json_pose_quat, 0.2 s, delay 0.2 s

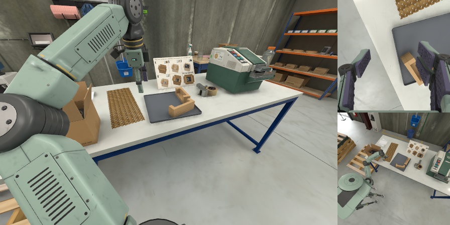R 732 -1 278, 22 -4 -97, 97 -13 22, 75. Base. Head -12 35. Camera 242 -19 457, 80 -17 -57, -21 -98 0
{"arm": {"position": [0.732, -0.001, 0.278], "rotation": [0.088, 0.750, 0.652, 0.070], "gripper": 0.075}, "base": [0.000, 0.000, 0.000], "head": [-0.208, 0.610]}

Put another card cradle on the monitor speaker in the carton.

{"arm": {"rotation": [0.089, 0.750, 0.652, 0.070]}, "base": [-0.001, -0.042, -0.080], "head": [-0.209, 0.610]}
